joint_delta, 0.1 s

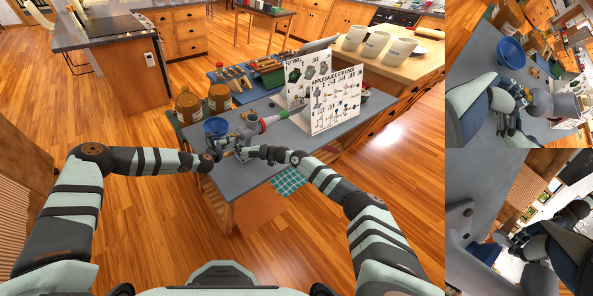R joints 55 37 112 72 21 -31 152, 623 -68 102, 82 50 -27, -51 86 3, 4, tips 12 31 105, 20 47 105, 5 48 105, -8 37 47. L joints 89 23 61 97 -3 43 47, 611 -45 168, 52 -85 0, -67 -41 62, 1, tips 13 -31 103, 19 -50 106, 4 -38 101, -8 -36 47. Torso joints 748. Base. Head 0 50. Camera 133 -1 677, 64 0 -77, 0 -100 0

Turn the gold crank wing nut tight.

R500500500500500500500496t501518493i498489495m500493497r500500500 L501496491497482505486499t503472485i497521490m500507495r500501501 B500500500
